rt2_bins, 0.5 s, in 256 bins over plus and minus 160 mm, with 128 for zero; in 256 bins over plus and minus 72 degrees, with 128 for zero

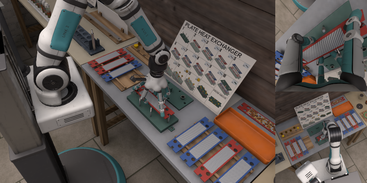R 450 -56 77, -4 -1 -100, 98 21 -5, 59, tips 0 -38 146, 102 -33 138, 21 31 146, -22 31 146, -102 -33 138. Base. Camera 50 -701 886, 31 63 -71, 90 -43 2

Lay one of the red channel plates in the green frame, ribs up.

0 128 128 97 128 128 128 165 128 126 129 126 128 130 128 129 128 127 130 129 130 129 130 128 128 128
